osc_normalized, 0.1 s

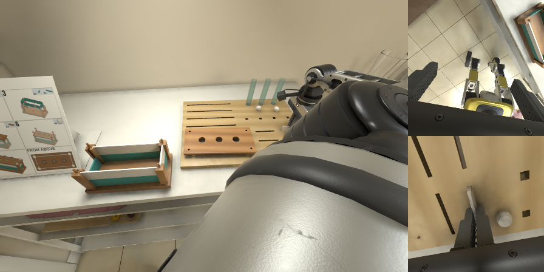R 124 -622 891, 0 0 -100, 69 -72 0, 4. L 365 171 1254, 0 0 -100, 0 -100 0, 110. Base. Head -49 48. Camera 91 -59 1334, 44 -51 -74, -76 -65 0

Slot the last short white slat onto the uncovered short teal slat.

[0.005, 0.004, 0.041, 0.000, 0.000, 0.000, 1.00, 0.000, 0.000, 0.000, 0.000, 0.000, 0.000, -1.00, 0.000, 0.000, 0.000, 0.000, 0.000]
